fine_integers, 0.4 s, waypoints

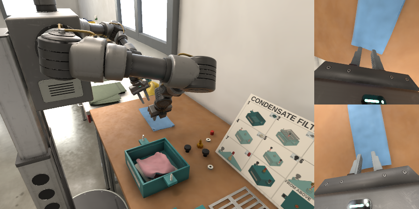R 453 10 878, 10 52 -85, 99 -1 11, 27. L 465 217 879, 33 -13 -93, -94 0 -34, 28. Base. Camera 80 -813 1454, 36 80 -48, 91 -41 0
45322,1000,87795,-19293,-19742,-6605,2746,46547,21728,87913,-20648,21046,-4920,2791,0,0,0

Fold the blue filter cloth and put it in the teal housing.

48557,5491,88088,-19621,-19421,-5077,1746,49506,21610,88071,-22088,22766,-5053,1791,-8,1,-6
